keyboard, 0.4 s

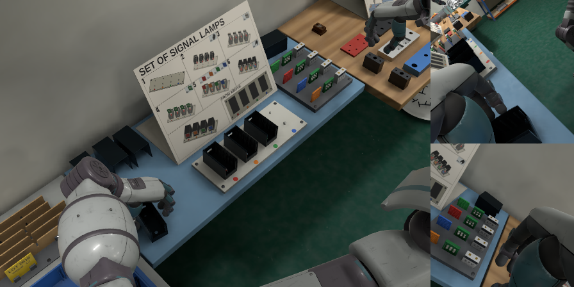R 477 983 1152, -1 100 0, -70 0 71, 27, tips 22 34 153, 29 81 154, 6 81 154. L -163 1117 659, 0 100 1, -83 0 -56, 61, tips 21 -17 153, 30 -98 155, 5 -99 154. Base. Camera 1173, 0 78 62, 100 0 0

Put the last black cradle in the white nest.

L> x14 thumb 0 -7 0 index 0 8 0 middle 1 8 0
